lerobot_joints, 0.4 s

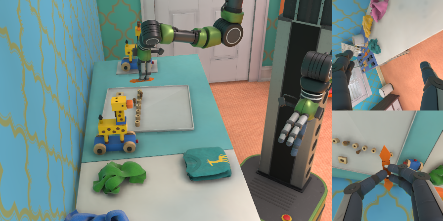R joints 28 4 103 -42 -100 -95, 423 -490 237, 9 -7 -99, 52 85 -1, 1, tips 0 -9 143, 12 9 144, -12 9 145. L joints 0 6 112 0 -109 0, 600 221 317, 75 0 -66, -66 0 -75, 126, tips 0 75 145, 12 -74 147, -12 -74 147. Torso joints 762. Base. Camera 1478 479 1029, -65 -52 -56, -61 79 -4
{"right_j1.pos": 28.3, "right_j2.pos": 4.4, "right_j3.pos": 103.0, "right_j4.pos": -41.8, "right_j5.pos": -100.0, "right_j6.pos": -94.5, "right_grip.pos": 1, "right_thumb_x.pos": 0.0, "right_thumb_y.pos": -9.3, "right_thumb_z.pos": 142.7, "right_index_x.pos": 11.5, "right_index_y.pos": 8.8, "right_index_z.pos": 144.5, "right_middle_x.pos": -11.5, "right_middle_y.pos": 8.6, "right_middle_z.pos": 144.9, "left_j1.pos": 0.1, "left_j2.pos": 5.9, "left_j3.pos": 111.6, "left_j4.pos": 0.0, "left_j5.pos": -108.9, "left_j6.pos": -0.2, "left_grip.pos": 100, "left_thumb_x.pos": 0.0, "left_thumb_y.pos": 75.2, "left_thumb_z.pos": 145.4, "left_index_x.pos": 11.5, "left_index_y.pos": -74.1, "left_index_z.pos": 146.5, "left_middle_x.pos": -11.5, "left_middle_y.pos": -74.1, "left_middle_z.pos": 146.5, "t1.pos": 761.6, "forward.pos": 0.0, "left.pos": 0.0, "turn_left.pos": 0.0}

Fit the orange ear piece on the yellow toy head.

{"right_j1.pos": 25.3, "right_j2.pos": 8.0, "right_j3.pos": 101.9, "right_j4.pos": -39.2, "right_j5.pos": -92.6, "right_j6.pos": -110.0, "right_grip.pos": 0, "right_thumb_x.pos": 0.0, "right_thumb_y.pos": 8.5, "right_thumb_z.pos": 132.8, "right_index_x.pos": 11.5, "right_index_y.pos": -4.3, "right_index_z.pos": 138.3, "right_middle_x.pos": -11.5, "right_middle_y.pos": -6.4, "right_middle_z.pos": 137.6, "left_j1.pos": 0.1, "left_j2.pos": 5.9, "left_j3.pos": 111.6, "left_j4.pos": 0.0, "left_j5.pos": -108.9, "left_j6.pos": -0.2, "left_grip.pos": 100, "left_thumb_x.pos": 0.0, "left_thumb_y.pos": 75.2, "left_thumb_z.pos": 145.4, "left_index_x.pos": 11.5, "left_index_y.pos": -74.1, "left_index_z.pos": 146.5, "left_middle_x.pos": -11.5, "left_middle_y.pos": -74.1, "left_middle_z.pos": 146.5, "t1.pos": 761.6, "forward.pos": -0.2, "left.pos": -0.1, "turn_left.pos": 0.0}
